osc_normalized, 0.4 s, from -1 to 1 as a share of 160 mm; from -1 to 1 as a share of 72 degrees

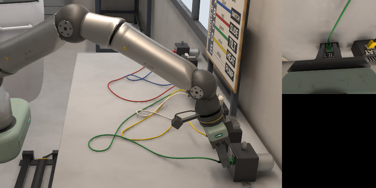R 719 -290 49, 35 0 -94, 0 100 0, 26. Base. Camera 411 -1258 643, 8 92 -39, 100 -8 3

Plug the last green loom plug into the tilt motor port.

[-0.033, 0.003, 0.066, 0.000, 0.000, 0.000, 0.44, 0.000, 0.000, 0.000]
